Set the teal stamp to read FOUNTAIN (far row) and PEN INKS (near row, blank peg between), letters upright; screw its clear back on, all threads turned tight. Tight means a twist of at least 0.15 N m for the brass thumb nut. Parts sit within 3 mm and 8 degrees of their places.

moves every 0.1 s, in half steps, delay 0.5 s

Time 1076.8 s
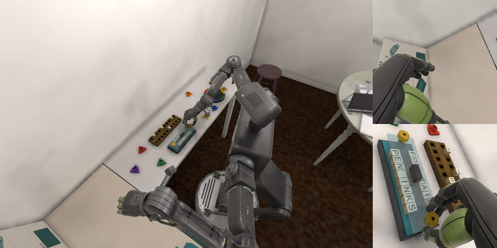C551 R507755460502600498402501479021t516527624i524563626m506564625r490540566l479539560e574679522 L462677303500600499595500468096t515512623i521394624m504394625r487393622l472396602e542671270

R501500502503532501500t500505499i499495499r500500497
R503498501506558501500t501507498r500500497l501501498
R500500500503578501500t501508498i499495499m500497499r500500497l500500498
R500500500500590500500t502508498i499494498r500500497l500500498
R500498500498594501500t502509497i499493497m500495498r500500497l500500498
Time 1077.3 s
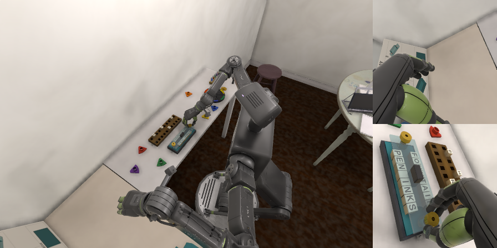C551 R507755460501600498402501478019t515530624i524563626m506565625r490540566l479539559e575679522 L462677303500600499595500468096t515512623i521394624m504394625r487393622l472396602e542671270

R500500500500594500500t503511497i499493498l500501498
R501500502500594500500r500501497l500501498
R503498501500596500500t503512497l500501498
R503500501500596500500l500501498
R503500501499594498500t503511497r500501499
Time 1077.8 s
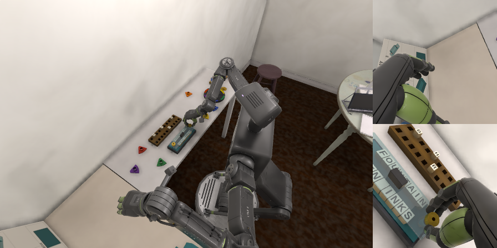C551 R507755460501600500403501524017t514530624i524562626m506564625r490540561l479540555e560680518 L462677303500600499595500468096t515512623i521394624m504394625r487393622l472396602e542671270

R503500501499594498500
R503500501499594498500
R504500500499594498500t503509497r499501499
R504500500498594501500t503510497i498492497
R503500501498594501500m499495498
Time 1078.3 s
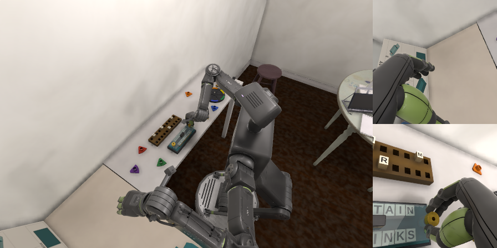C551 R506755461500600500457500590017t514531624i525561626m507564625r490541557l478541552e539683504 L462677303500600499595500468096t515512623i521394624m504394625r487393622l472396602e542670270

R503500501500594500500t501510497r500501500
R503500501500594500500
R503498501498594501500
R503498501498594501500
R503500501498594501500
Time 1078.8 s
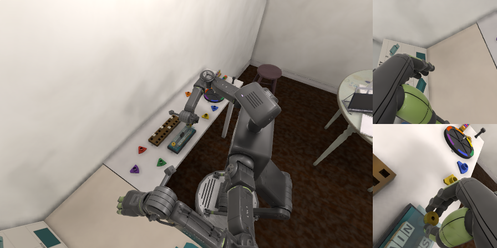C551 R506755461500600500549500587017t516531624i525562626m507563625r490542556l478542551e532690498 L461677303500600499595500468096t515512623i521394624m504394625r487393622l472396602e542670270

R501498502498594501500
R501498502498594501500
R503498501500594500500
R501498502500594500500
R501498502501594502500
